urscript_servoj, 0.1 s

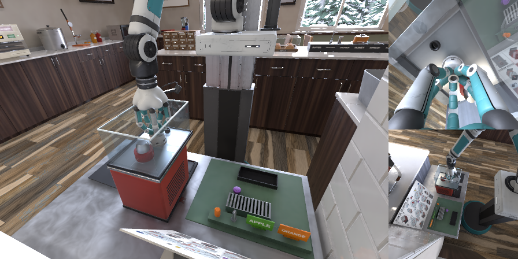R joints 15 42 110 1 28 -15, 536 -122 259, 0 1 -100, 100 0 0, 16, tips 0 -16 146, 15 -5 146, 10 13 146, -9 13 146, -15 -5 146. Torso joints 847. Base. Camera 976 197 576, -79 -32 -53, -35 93 -4
servoj([0.2558, 0.7354, 1.9151, 0.0124, 0.4921, -0.2675])
rq_move(229)
set_thumb([0.000, -0.016, 0.146])
set_index([0.015, -0.005, 0.146])
set_middle([0.010, 0.013, 0.146])
set_ring([-0.009, 0.013, 0.146])
set_little([-0.015, -0.005, 0.146])
set_torso([0.847])
set_base([0.000, 0.000, 0.0000])

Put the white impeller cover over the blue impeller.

servoj([0.2555, 0.7372, 1.9136, 0.0124, 0.4935, -0.2673])
rq_move(223)
set_thumb([0.000, -0.018, 0.147])
set_index([0.016, -0.005, 0.146])
set_middle([0.010, 0.014, 0.146])
set_ring([-0.010, 0.014, 0.146])
set_little([-0.017, -0.005, 0.146])
set_base([0.000, 0.000, 0.0001])
